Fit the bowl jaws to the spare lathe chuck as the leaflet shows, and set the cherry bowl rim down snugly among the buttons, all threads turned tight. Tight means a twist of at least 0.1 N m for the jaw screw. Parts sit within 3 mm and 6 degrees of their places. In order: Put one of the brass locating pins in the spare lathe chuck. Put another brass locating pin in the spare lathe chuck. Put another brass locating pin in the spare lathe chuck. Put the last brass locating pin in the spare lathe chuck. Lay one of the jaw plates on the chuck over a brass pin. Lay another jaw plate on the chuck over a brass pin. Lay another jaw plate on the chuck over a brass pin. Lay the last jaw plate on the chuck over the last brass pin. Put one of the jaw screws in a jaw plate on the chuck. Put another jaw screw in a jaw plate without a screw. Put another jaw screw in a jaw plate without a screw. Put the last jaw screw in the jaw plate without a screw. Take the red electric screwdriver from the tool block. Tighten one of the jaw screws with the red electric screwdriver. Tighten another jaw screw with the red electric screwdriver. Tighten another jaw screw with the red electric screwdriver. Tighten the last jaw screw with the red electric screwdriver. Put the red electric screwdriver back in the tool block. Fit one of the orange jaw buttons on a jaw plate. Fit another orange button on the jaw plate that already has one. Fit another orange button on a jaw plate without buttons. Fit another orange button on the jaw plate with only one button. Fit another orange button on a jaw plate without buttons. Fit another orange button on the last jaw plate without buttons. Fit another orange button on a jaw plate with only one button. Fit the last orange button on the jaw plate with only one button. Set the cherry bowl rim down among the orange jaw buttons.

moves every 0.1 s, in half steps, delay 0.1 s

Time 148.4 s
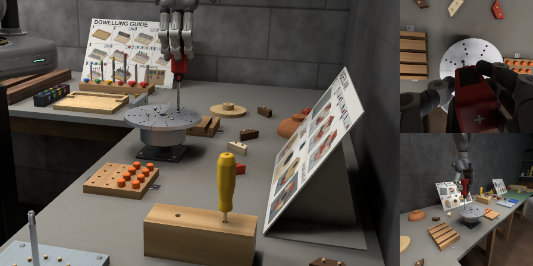C519 R489549559504599489482490402038t500474675i530522677m500534679r470522677e399433572

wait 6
R498510499
hold
hold
R497506500500498500500
R497500500500492500500
R497498500502490501500t500508498i500498499m500484496r500500501
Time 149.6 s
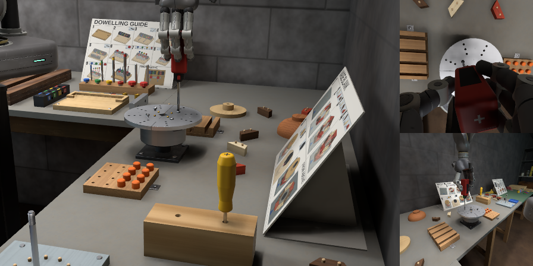C519 R489549559504599489485490402038t500474675i530522677m500534679r470522677e399433572

R497494500502490501500
R496482502500494500500
R492472501500500500500
R471474506500506500500t500508498i500500499m500486497r500502500
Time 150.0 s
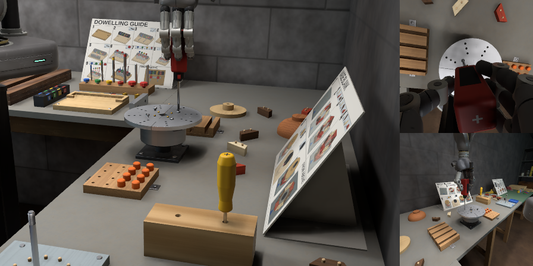C519 R488546559504599490491490401038t500473675i530522677m500534679r470521678e397432570

R451484510498510499500
R437494512498512499500
R436500513500512500500i500500501
R457504509500508500500
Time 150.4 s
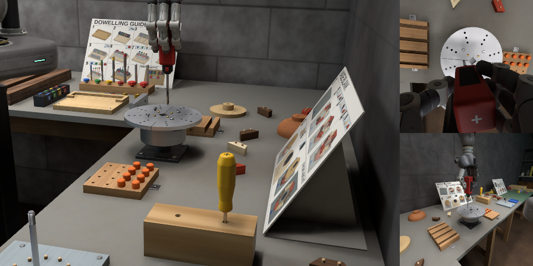C519 R477544561505599489483490402038t500473675i530522676m500534679r470521677e386427566

R480508503500504500500
R494508501499502502500
hold
Rt500507498r500503500
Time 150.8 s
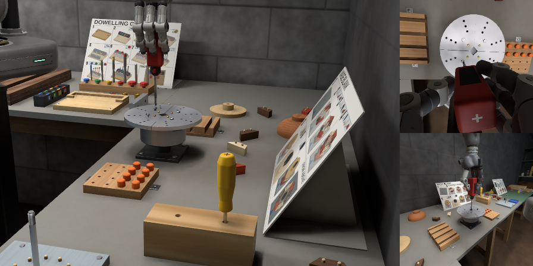C519 R473546562504599489480490403038t500473675i530522677m500534679r470521677e384427565

hold
Rt500506498m500487497
hold
hold
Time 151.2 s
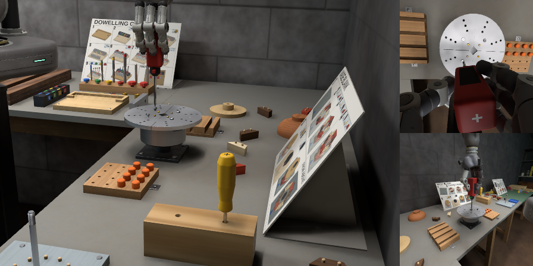C519 R473546562504599489480490403038t500473675i530522677m500534679r470522677e385427566

R498500499503500500500t500508498m500486497r500501501
R498504499
R498506499
R500506500
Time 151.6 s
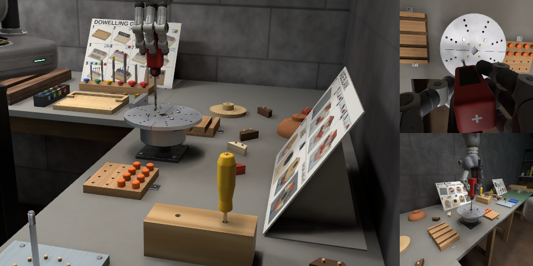C519 R473546562504599490480491402038t500473676i530522677m500534679r470522678e385427565

R500510500
R500514500t500506498m500487497r500502500
R500516500
R498518499
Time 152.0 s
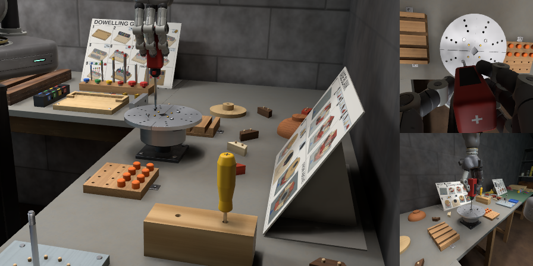C519 R473547562505599490480491402038t500473675i530522677m500534679r470522677e385427566

R498518499t500507498i500499499m500486497r500501500
R497518500502500501500t500509497m500486498r500498499
Rt500510497i500498499r500497499
Rt500511497i500497499m500484497r500496499
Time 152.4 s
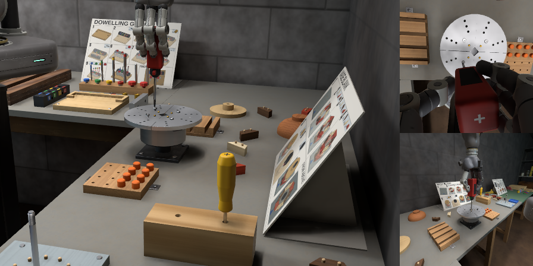C519 R473547562505599490480491402037t500474674i530522677m500534679r470522677e386427566

Rt500512497i500496499m500483497
R497518500t500513496r500496499
Ri500497499
hold
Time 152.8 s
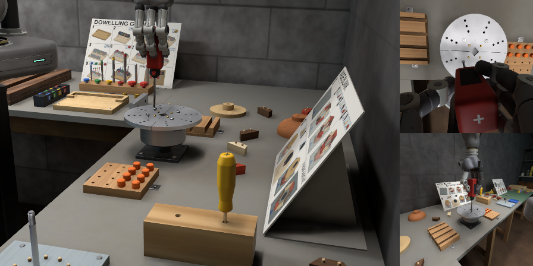C519 R473548562505599490480491402037t500474674i530521677m500534679r470522677e386427566

hold
hold
R497516500
hold
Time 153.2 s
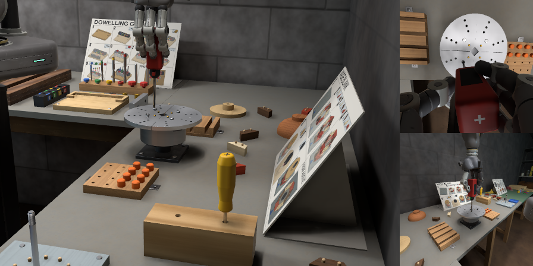C519 R473548562505599490480491402037t500475674i530520676m500535679r470522677e386428566

hold
hold
R500516500
hold
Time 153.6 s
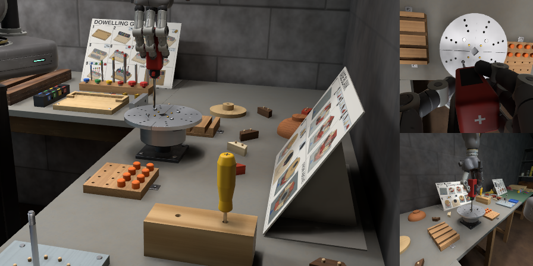C519 R473548562505599490480491402037t500475674i530520676m500535679r470522677e386428566

hold
hold
hold
R497514500
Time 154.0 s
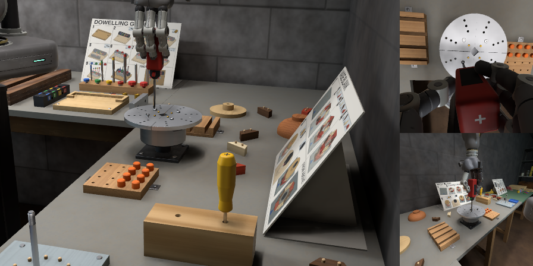C519 R473548562504599490480491402037t500475674i530520676m500535679r470522677e386428566

hold
R497514500
R499516502
hold
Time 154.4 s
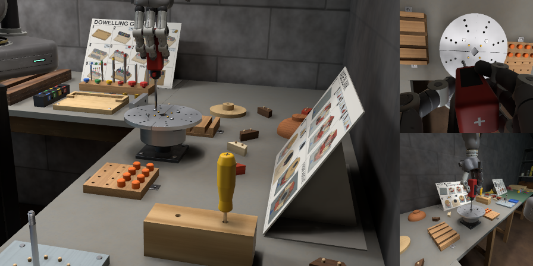C519 R473548562505599490480491402037t500475674i530520676m500535679r470522677e386428566

hold
hold
hold
hold
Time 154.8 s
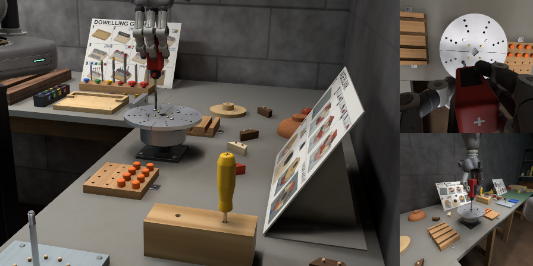C519 R473548562505599490480491402037t500475674i530520676m500535679r470522677e386428566

R497514500
hold
hold
hold
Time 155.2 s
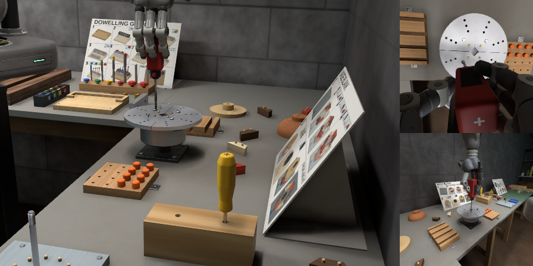C519 R473548562505599490480491402037t500475674i530520676m500535679r470522677e386428566

hold
R497506500502494501500
R497500500502488501500
R497498500502486501500
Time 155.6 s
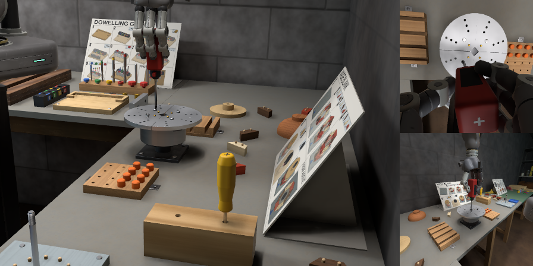C519 R473548562505599490483491402037t500474674i530520676m500534679r470522677e385427566

R497496500500486500500
R500484500
R500476500501502498500t500512497i500499500m500484497r500497499
R500480500502512501500
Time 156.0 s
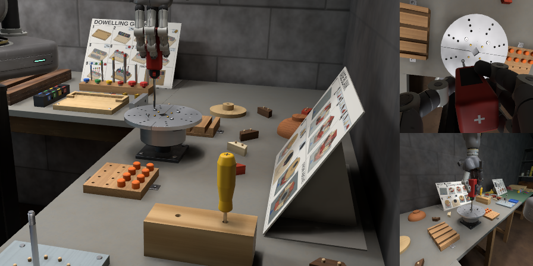C519 R472546562505599490490491401037t500474674i530520676m500534679r470522677e383427564

R503490500500516503500t500511497i500501500r500498499
R503502500499512502500t500510497m500485497
R500508500500506500500t500509497i500501500r500499499
R499506502500504500500t500508497m500486497
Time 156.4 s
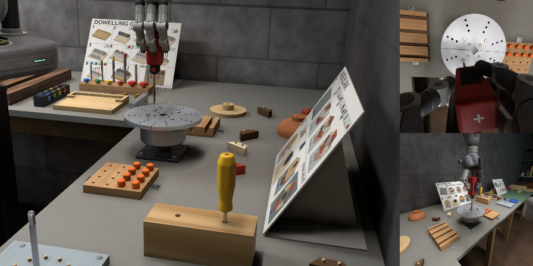C519 R473545562503599490481491402038t500474675i530520676m500535679r470522677e385427565

hold
R500500500r500499500
Ri500501500
hold
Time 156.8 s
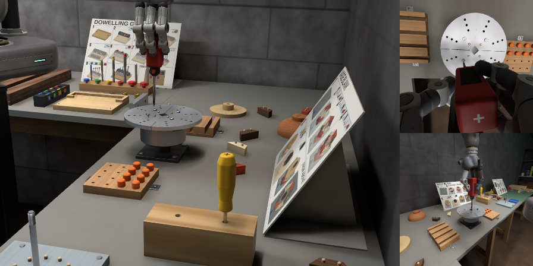C519 R473546562503599490480491402038t500474675i530520676m500535679r470522677e385427565

hold
R499500502498500499500
R500502500498500496500
R500504500
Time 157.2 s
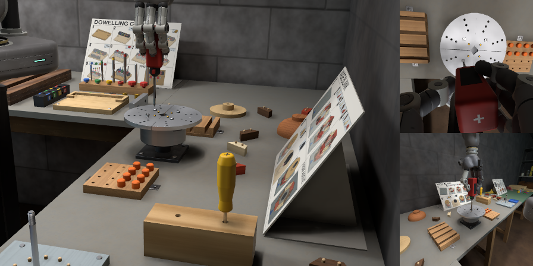C519 R473546562504599490480491403038t500474675i530521676m500535679r470522677e385427565

R498506499
R498508499
R500508500
R500508500
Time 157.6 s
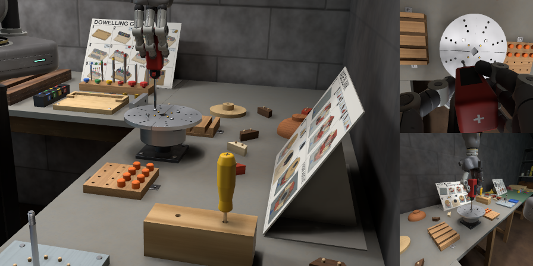C519 R473548562505599489480491403038t500474675i530521676m500535679r470522677e385427566

R500508500
hold
hold
hold
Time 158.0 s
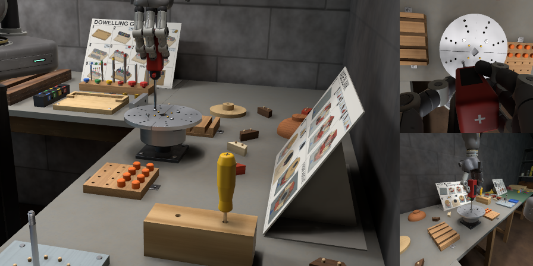C519 R473549562505599489480491403038t500474675i530521676m500535679r470522677e386427566

R498508499
Rt500509498m500485497
Rt500509497r500498499
R500508500
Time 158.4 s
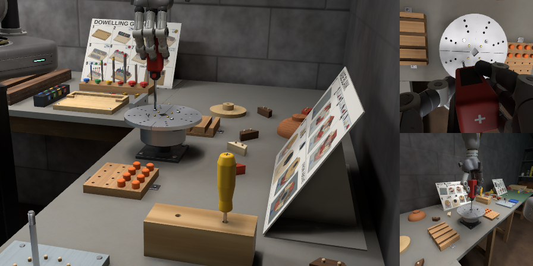C519 R473549562505599489480490402038t500474675i530521676m500535679r470522677e386427566

hold
hold
R498508499
Rt500510497m500483496r500497499
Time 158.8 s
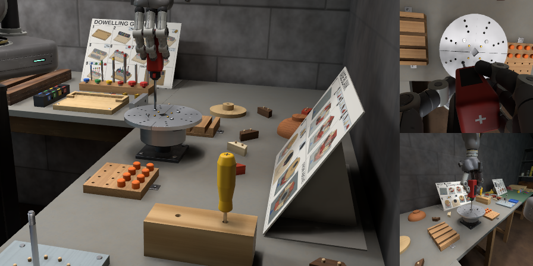C519 R473549562505599489481490402038t500475674i530520676m500535679r470523677e386428566

Rr500496499
R500510500t500510497
Ri500500501
hold
hold
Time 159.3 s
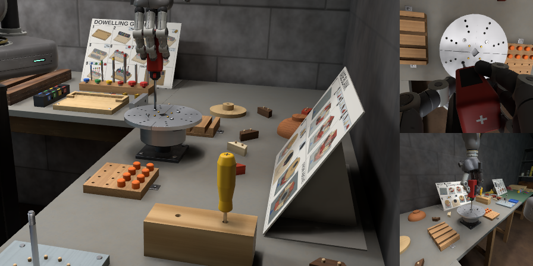C519 R473549562506599489482490402038t500475674i530520677m500536679r470522677e386428566

R498510499
hold
hold
R498512499
Ri500501500r500498500
hold
hold
R497512500
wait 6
R498510499
hold
hold
R497506500502498501500
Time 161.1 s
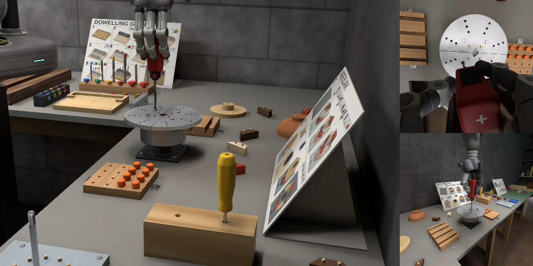C519 R473549562506599489481490402038t500475674i530520676m500536679r470522677e386428566

R497500500502492501500
R497498500502490501500
R497494500500490500500
R498482499500494500500
